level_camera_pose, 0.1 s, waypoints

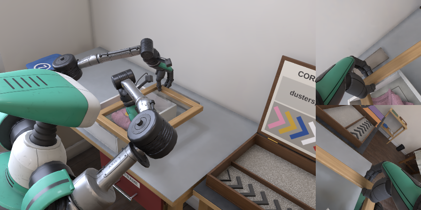R -33 741 891, -7 100 5, 70 9 -70, 22, tips 15 29 125, 24 66 125, 7 67 125, -10 43 56, -22 42 51. L 34 742 1240, -8 100 -5, -70 -9 -71, 22, tips 15 -27 125, 25 -64 125, 6 -64 125, -10 -43 56, -22 -42 51. Base. Camera 873, 1 56 83, 100 -2 0
R492685473493600505570509430022t500500500i500500500m500500500r500500500l500500500 L509685560492600495430491429022t500500500i500500500m500500500r500500500l500500500 B500500500

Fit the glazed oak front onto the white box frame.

R485685478493600505570509430008t502531487i498487496m498486494l501500500 L503685566492600495430491429008t503468487i497515495m499514494
